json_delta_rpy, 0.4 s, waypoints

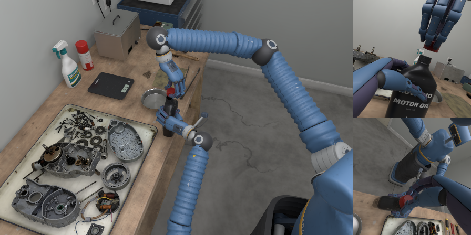R 737 -334 1144, 18 1 -98, -90 40 -16, 36, tips 14 17 145, 24 67 143, 6 68 143, -10 60 137. L 735 -328 1017, 46 -82 -34, -88 -37 -30, 57, tips 16 -7 145, 24 -79 143, 6 -79 143, -10 -78 138. Camera 451 462 1978, 20 -61 -77, -95 -31 0

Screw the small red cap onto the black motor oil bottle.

{"right": {"position": {"x": 0.0, "y": -0.2, "z": -11.4}, "rotation": {"roll": -0.2, "pitch": 0.5, "yaw": 3.0}, "grip": 0.17, "thumb": {"thumb_x": 4.4, "thumb_y": 35.9, "thumb_z": -1.8}, "index": {"index_x": -3.8, "index_y": -23.8, "index_z": -9.0}, "middle": {"middle_x": -0.3, "middle_y": -14.0, "middle_z": -5.7}, "ring": {"ring_x": 0.0, "ring_y": 0.8, "ring_z": 0.1}}, "left": {"position": {"x": 1.3, "y": -0.5, "z": -3.4}, "rotation": {"roll": 0.0, "pitch": 0.3, "yaw": 0.0}, "grip": 0.36, "thumb": {"thumb_x": 1.4, "thumb_y": -49.8, "thumb_z": -3.1}, "index": {"index_x": -3.1, "index_y": 33.1, "index_z": -9.3}, "middle": {"middle_x": -0.6, "middle_y": 19.0, "middle_z": -5.9}, "ring": {"ring_x": 0.6, "ring_y": 10.2, "ring_z": -2.9}}}
